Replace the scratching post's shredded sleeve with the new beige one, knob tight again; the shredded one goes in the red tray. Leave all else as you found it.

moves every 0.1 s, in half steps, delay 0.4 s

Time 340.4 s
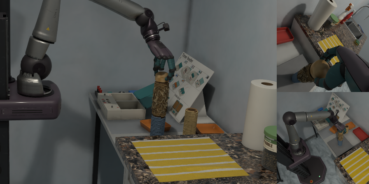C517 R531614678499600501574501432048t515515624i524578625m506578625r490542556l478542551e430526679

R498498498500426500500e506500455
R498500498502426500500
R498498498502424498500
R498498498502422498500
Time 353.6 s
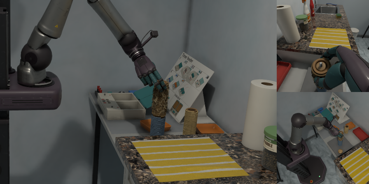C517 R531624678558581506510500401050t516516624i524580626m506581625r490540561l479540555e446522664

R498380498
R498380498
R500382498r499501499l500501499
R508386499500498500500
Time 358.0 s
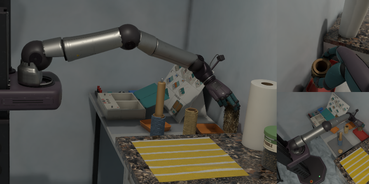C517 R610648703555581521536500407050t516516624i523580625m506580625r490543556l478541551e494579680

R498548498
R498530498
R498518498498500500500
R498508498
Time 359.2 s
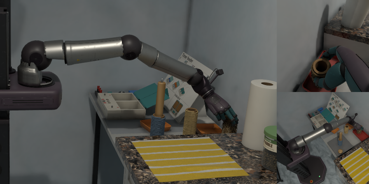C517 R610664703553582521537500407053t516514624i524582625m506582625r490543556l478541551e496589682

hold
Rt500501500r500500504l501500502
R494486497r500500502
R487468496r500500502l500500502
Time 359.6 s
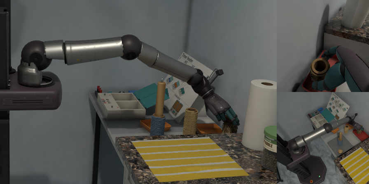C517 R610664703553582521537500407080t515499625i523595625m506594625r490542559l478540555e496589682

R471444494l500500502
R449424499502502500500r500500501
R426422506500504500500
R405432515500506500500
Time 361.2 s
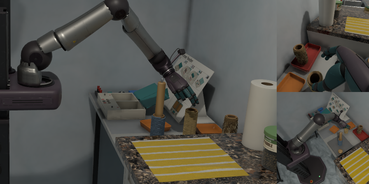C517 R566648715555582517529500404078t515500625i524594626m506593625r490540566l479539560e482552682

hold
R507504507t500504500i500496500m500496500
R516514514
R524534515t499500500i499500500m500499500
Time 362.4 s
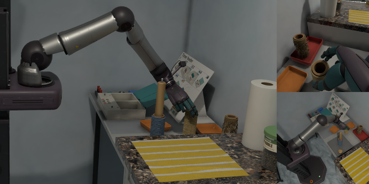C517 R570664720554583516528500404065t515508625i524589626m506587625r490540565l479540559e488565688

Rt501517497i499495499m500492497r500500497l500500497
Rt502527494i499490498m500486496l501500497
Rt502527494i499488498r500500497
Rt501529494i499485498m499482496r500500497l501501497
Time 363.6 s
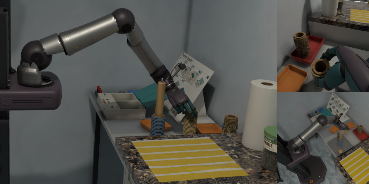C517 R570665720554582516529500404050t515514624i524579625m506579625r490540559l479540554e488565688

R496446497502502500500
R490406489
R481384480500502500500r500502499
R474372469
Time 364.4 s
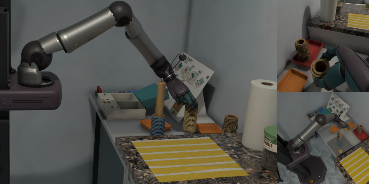C517 R568649718555582516528500404050t515514624i524579625m506578625r490543556l478542551e482552683

R460374457
R460374457
R458374455
R455376451
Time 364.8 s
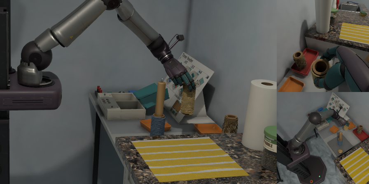C517 R561626711554583516528500404050t515514624i524579625m506578625r490543556l478542551e469537675

R453380448
R451390448498500502500
R451404450
R460428459
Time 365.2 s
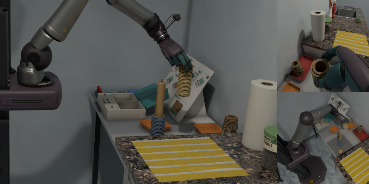C517 R554604703554583516528500404050t515514624i524579625m506578625r490543556l478542551e453525669

R469448468
R465460462
R453464450
R437480434
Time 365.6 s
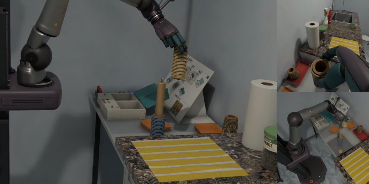C517 R546585694553583516528500404050t515514624i524579625m506578625r490543556l478542551e436518666

R430502427
R446528441
R467542464500500502500
R486534484
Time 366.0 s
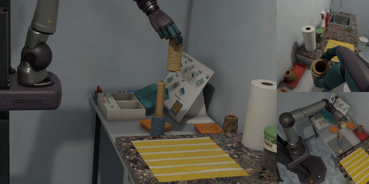C517 R539578687553583516528500404050t515514624i524579625m506578625r490543556l478542551e422515667

hold
hold
hold
R498500498
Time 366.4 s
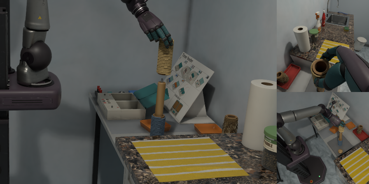C517 R531583678553584516528500404050t515514624i524579625m506578625r490543556l478542551e414514670

R500504500
R500508500
R498512500500500498500
R498512498
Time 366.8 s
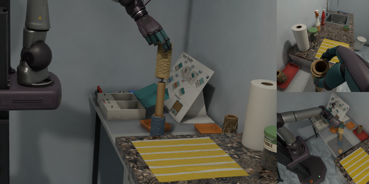C517 R530585678552584516528500404050t515514624i524579625m506578625r490543556l478542551e414514670

R498512498
R498512498
R498512498
R498512498
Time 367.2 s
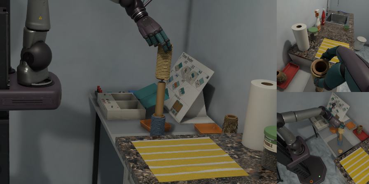C517 R531586678553584516528500404050t515514624i524579625m506578625r490543556l478542551e415514669

R498512498
R498512498
R498514498
R498512498
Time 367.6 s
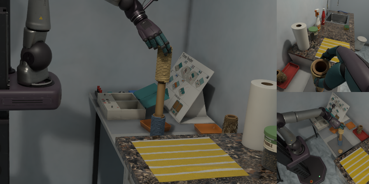C517 R530589678553583515528500404050t515514624i524579625m506578625r490543556l478542551e416514669

R498508498
hold
hold
hold
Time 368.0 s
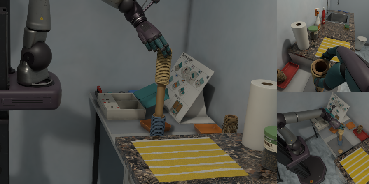C517 R530591678553583515528500404050t515514624i524579625m506578625r490543556l478542551e417514669

R500520498
R500544498
R500576498
R498594498
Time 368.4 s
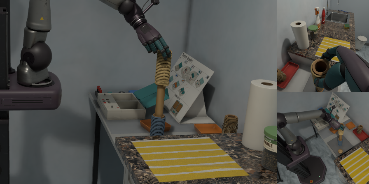C517 R530592678553583515528500404050t515514624i524579625m506578625r490543556l478542551e417514668

R498606498
R498606498t501530493i498485497m501484495
R498594498e576522482
R496574499
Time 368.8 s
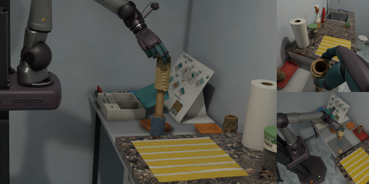C517 R531601678553583515528500404050t515514624i524579625m506578625r490543556l478542551e425515666

R496546499
R496526499
R498512498
Rt502523496i499490499m500488497
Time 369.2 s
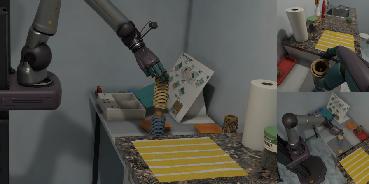C517 R531618678553583515528500404050t515513624i524578625m507578625r490543556l478542551e435518664

R498504500500498500500t500508500i499497500m500496500
R498504500t499499500i500501500m500501500
Rt499497500i500503500m500503500
Rt499496500i500505500m500505500
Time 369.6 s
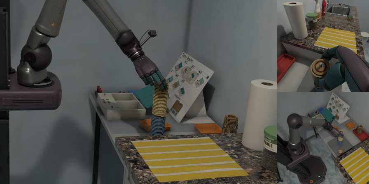C517 R530624678553583515528500404050t515513624i524578625m507578625r490543556l478542551e441520663

Rt500486499i500515500m500516500r500498503l500499501
Rt500489500i500512500m499513500r500496505l501498505
Rt500494500i500507500m499507500r500499505l500499504
R498494498r500500503l500499503
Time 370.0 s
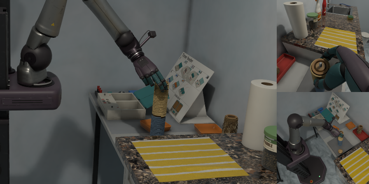C517 R530625678553583516529500404054t515511625i524580625m507580625r490543556l478542551e441520663

R487476496r500500502l500500502
R476454489500498500500t501504500i500497500m500497500r500499505l501499504
R465438480498496500500t501507501r500499504
R464434469496492503500t500503500r500500503
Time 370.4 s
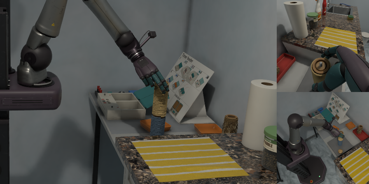C517 R530625678553583516529500404079t515499624i524594626m506594626r490541561l478540555e441520663

R472448455493482507500t500508500i500496500m500495499r500501500
R483466446487470512500t500497500i500501500m500499500r500500501
R492484439484462514500t500497500i500501500m500501500
R496494436484460514500
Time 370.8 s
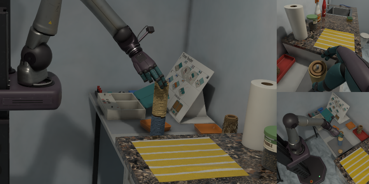C517 R527617676553583516531499405072t515504625i524591626m506591626r490540565l479539559e428516665

R496504436484460514500t500499499
R494510438483460512500i500499500
R494522442483460512500
R497532448482460515500
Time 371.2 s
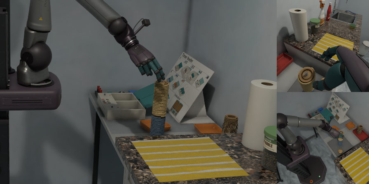C517 R523611668545587518545496411071t515504625i524591626m506589625r490540566l479539559e418514667

R498544458482460515500
R500550468482460515500
R499556480484460514500
R500558488484460514500
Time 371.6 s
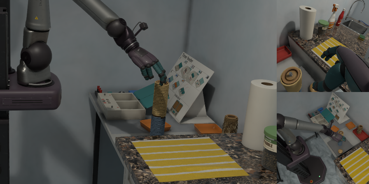C517 R522614657531593519568492427072t515503624i524590626m506590625r490540566l479539559e417514666

R501560494484460514500
R500560498483460512500
R500560502483460512500
R501562504483460512500
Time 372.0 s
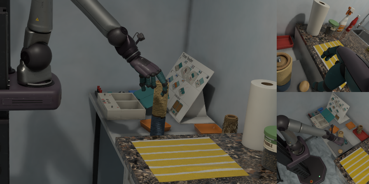C517 R522624651518597514585492447072t515503624i524590626m506590625r490540566l479539559e425516660

R503562504485462512500
R501566504485462512500
R501576504491464507500
R501584506494466503500
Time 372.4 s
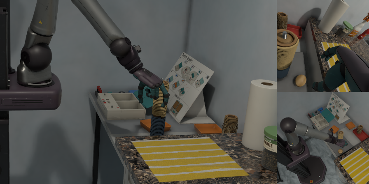C517 R522635651507599507596495471072t515503624i524590626m506590625r490540566l479539559e434519654

R503594508500464498500
R506606511502460498500
R504606512502460498500e539624372
R503592510500468498500e532608405
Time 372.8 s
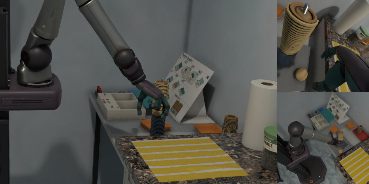C517 R522646651499600500600501491072t515503624i524590626m506590625r490540566l479539559e441524645

R501562508500478498500
R499532506
hold
hold
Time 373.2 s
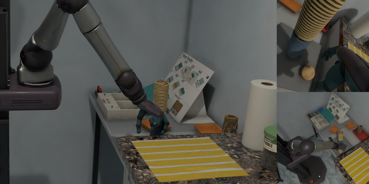C517 R523664653499600500599501515072t515503624i524590626m506590625r490540566l479539559e449543619

hold
hold
hold
hold
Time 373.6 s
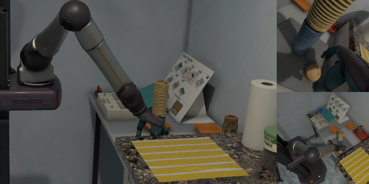C517 R523673654500600500597500524072t515503624i524590626m506590625r490540566l479539559e452553612

hold
hold
R498520502t500504500m500499500r500500499
R498540502t500511500i500496500m500495499r500500498l500501499
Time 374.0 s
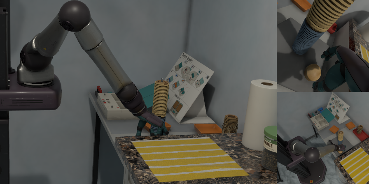C517 R523673654500600500597500524072t515503624i524590626m506590625r490540566l479539559e452553612

R496554503t500505501i500499500m500498500r500500499l500501500
R496554501t500498500i500499500r500500501l500500501
R496544501r500500501
R498534500t500505500i500495500m500494500
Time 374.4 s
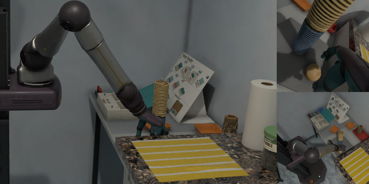C517 R523673654500600500597500524071t515504624i524590626m506590625r490540566l479539559e452553611

R498520500500498500500t500512500i500489500m500488500
R498508502500496500500t500512500i500489500m500488500
R498500502t500504500i500489500m500494500
Rt501508499i499498500m500497499r500500499l500500499
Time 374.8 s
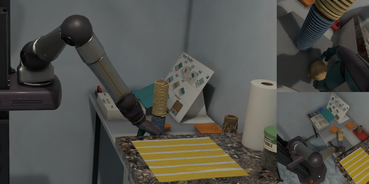C517 R523683654500600500597500524066t515507624i524588626m506588625r490540566l479539560e454564606

Rt501520497i499495499m500493498r500500497l501500497
Rt502530493i499491498m500489496
Rt502527494i499489498m500488497r500500497l501500497
R498494500t502528493i498484497m500483496r500500497l501500497
